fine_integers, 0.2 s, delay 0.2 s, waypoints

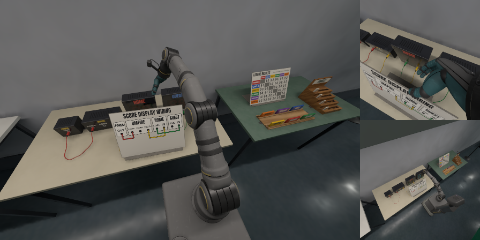R 584 150 352, -42 51 -75, 87 -1 -50, 40, tips 12 13 105, 18 65 105, 4 66 106. Base. Head -14 49. Camera 16 140 758, 64 -16 -76, -24 -97 0
58410,15011,35238,-18362,-15776,-104,4003,1242,1289,10455,1760,6524,10534,356,6580,10560,0,0,0,-2441,8567

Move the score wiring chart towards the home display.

done
